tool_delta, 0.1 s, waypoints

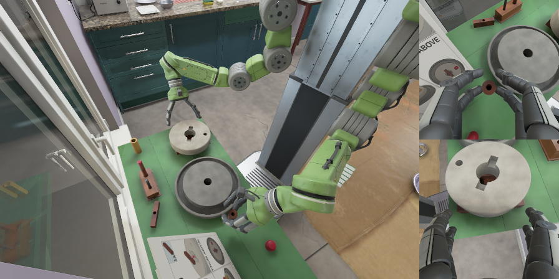R -113 619 651, 20 82 -54, -94 0 -34, 126, tips 18 -74 147, 18 74 147, -18 74 147, -18 -74 147. L 72 566 197, -57 81 12, 21 1 98, 20, tips 18 18 147, 18 -18 147, -18 -19 147, -18 19 147. Base. Camera 672, 1 76 65, 100 -1 0

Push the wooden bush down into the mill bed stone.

R500500500500500499500 L540533495495500506501t500499500i500500500m500505499r500494498 B500499500
